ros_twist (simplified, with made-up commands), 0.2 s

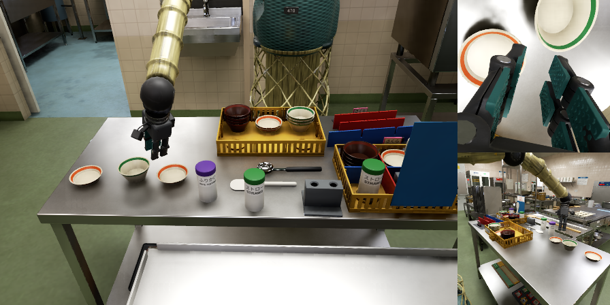R 949 -335 126, -27 -29 -92, -61 -69 40, 28. Base. Camera 1756 103 697, -80 -21 -56, -22 97 -4

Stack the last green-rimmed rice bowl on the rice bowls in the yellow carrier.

twist: {linear: {x: 0.131, y: -0.095, z: -0.039}, angular: {x: -0.05, y: 0.05, z: 0.36}}
gripper: {position: 0.028}
cmd_vel: {linear: {x: 0.000, y: 0.000}, angular: {z: 0.00}}
